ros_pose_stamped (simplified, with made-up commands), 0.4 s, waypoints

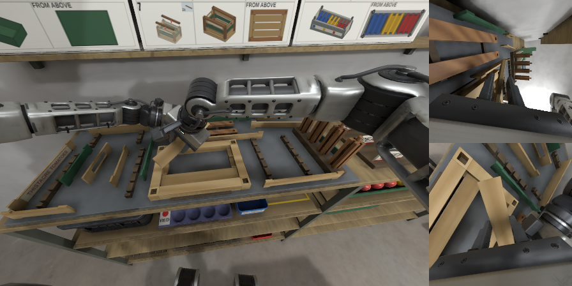R 426 143 111, 24 44 -86, 40 76 50, 39. L 532 108 108, 27 -88 -38, -23 -44 87, 26. Base. Camera 121 7 425, 71 6 -70, 8 -100 0
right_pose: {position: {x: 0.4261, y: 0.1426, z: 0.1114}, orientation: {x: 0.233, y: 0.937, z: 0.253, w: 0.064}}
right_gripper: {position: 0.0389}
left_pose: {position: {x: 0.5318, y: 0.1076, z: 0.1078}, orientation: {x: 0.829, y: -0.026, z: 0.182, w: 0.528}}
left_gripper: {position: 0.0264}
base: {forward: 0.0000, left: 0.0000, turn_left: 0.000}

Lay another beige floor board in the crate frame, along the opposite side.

right_pose: {position: {x: 0.4260, y: 0.1427, z: 0.1115}, orientation: {x: 0.233, y: 0.937, z: 0.253, w: 0.065}}
right_gripper: {position: 0.0289}
left_pose: {position: {x: 0.5292, y: 0.1149, z: 0.1113}, orientation: {x: 0.830, y: -0.026, z: 0.181, w: 0.527}}
left_gripper: {position: 0.0262}
